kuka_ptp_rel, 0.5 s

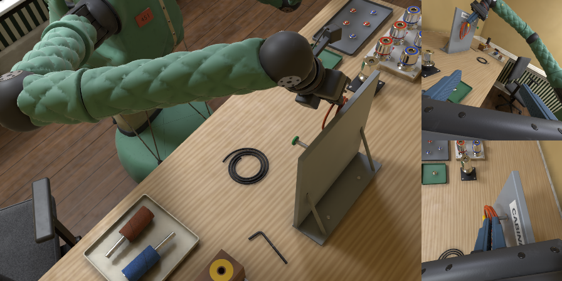R joints -53 133 66 84 -49 66 -58, 892 -262 243, 27 51 -82, 96 -9 26, 4. L joints 40 36 -3 125 -71 72 -6, 622 185 199, 14 -98 -12, -97 -16 20, 110. Torso joints 448. Camera 1057 -813 878, -41 44 -80, 83 54 -13

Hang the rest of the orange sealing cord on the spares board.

R: PTP_REL {A1 0.01, A2 -0.02, A3 0.00, A4 -0.05, A5 0.06, A6 0.08, A7 -0.05}
R: GRIP(10.1)
